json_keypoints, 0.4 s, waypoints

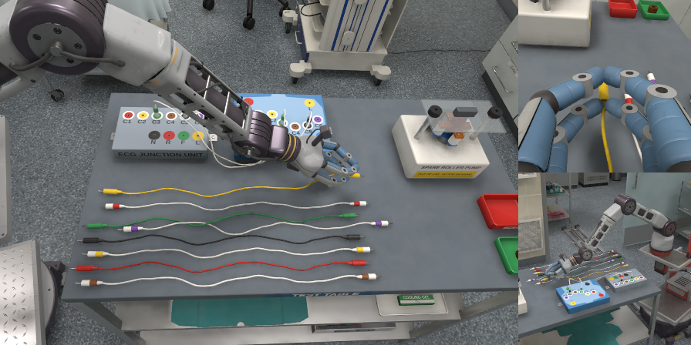R 1111 -227 82, 84 -35 -41, -33 -94 10, 0, tips 18 -6 146, 18 5 147, -18 8 147, -18 -9 147. Base. Camera 705 -570 767, 25 49 -84, 93 -35 8
{"arm": {"points": [1010.1, -185.6, 132.0, 1114.6, -217.6, 81.4, 1107.9, -236.4, 83.5], "thumb": [18.4, -6.0, 146.2], "index": [18.4, 5.0, 146.5], "middle": [-18.4, 7.6, 147.1], "ring": [-18.4, -9.0, 146.7]}, "base": [0.0, 0.0, 0.000]}

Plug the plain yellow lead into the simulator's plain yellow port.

{"arm": {"points": [1017.0, -169.4, 189.3, 1114.1, -186.9, 120.3, 1114.4, -205.2, 128.3], "thumb": [18.4, 2.7, 142.3], "index": [18.4, -8.7, 140.0], "middle": [-18.4, -8.6, 140.1], "ring": [-18.4, 5.1, 140.7]}}
